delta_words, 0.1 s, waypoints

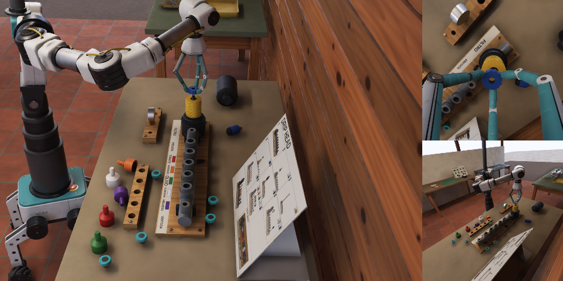R -44 821 1524, 0 100 0, 97 0 25, 31, tips 0 -23 198, 18 12 198, -18 11 198. Base. Camera 1024, 1 56 83, 100 -2 0

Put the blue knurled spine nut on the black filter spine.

R left 2 down 4 away 2 ccw 2 close 15t500523492i474480488m526480488 B500500500
